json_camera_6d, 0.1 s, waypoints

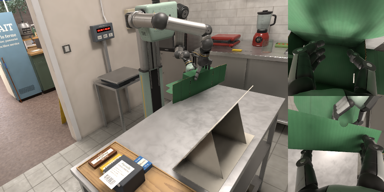R 406 -166 1366, 8 67 74, 63 -60 48, 126, tips 0 -76 145, 23 74 146, 0 74 146, -23 75 146. L 411 -116 1498, 33 91 -25, 88 -20 43, 59, tips 0 39 145, 23 -37 146, 0 -37 147, -23 -37 147. Base. Camera 1516, -11 -89 -44
{"right": {"position": [0.406, -0.166, 1.366], "rotation": [-0.769, -0.430, 0.472, 0.634, -0.604, 0.482], "gripper": 0.126, "thumb": [0.000, -0.076, 0.145], "index": [0.023, 0.074, 0.146], "middle": [0.000, 0.074, 0.146], "ring": [-0.023, 0.075, 0.146]}, "left": {"position": [0.411, -0.116, 1.498], "rotation": [-0.334, 0.365, 0.869, 0.882, -0.204, 0.425], "gripper": 0.059, "thumb": [0.000, 0.039, 0.145], "index": [0.023, -0.037, 0.146], "middle": [0.000, -0.037, 0.147], "ring": [-0.023, -0.037, 0.147]}, "base": [0.000, 0.000, 0.000]}

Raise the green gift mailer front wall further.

{"right": {"position": [0.404, -0.161, 1.371], "rotation": [-0.763, -0.448, 0.466, 0.645, -0.574, 0.505], "gripper": 0.126, "thumb": [0.000, -0.076, 0.145], "index": [0.023, 0.073, 0.147], "middle": [0.000, 0.073, 0.147], "ring": [-0.023, 0.057, 0.152]}, "left": {"position": [0.452, -0.155, 1.546], "rotation": [-0.279, 0.408, 0.869, 0.855, -0.306, 0.419], "gripper": 0.060, "thumb": [0.000, 0.040, 0.145], "index": [0.023, -0.038, 0.146], "middle": [0.000, -0.037, 0.147], "ring": [-0.023, -0.037, 0.147]}, "base": [0.000, 0.000, 0.001]}
